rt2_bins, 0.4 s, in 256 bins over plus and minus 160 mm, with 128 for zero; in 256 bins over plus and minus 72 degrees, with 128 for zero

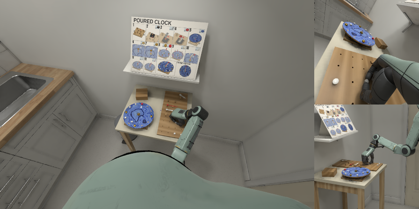R 488 -288 10, 0 0 -100, 87 50 0, 3, tips 22 38 129, 25 67 130, 8 52 90, -13 48 79. Base. Head -17 53. Camera 101 -22 822, 58 -18 -80, -30 -96 0

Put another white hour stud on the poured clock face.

0 128 130 135 128 128 128 255 128 132 127 128 128 127 128 128 123 128 128 124 128 128 128 128 128
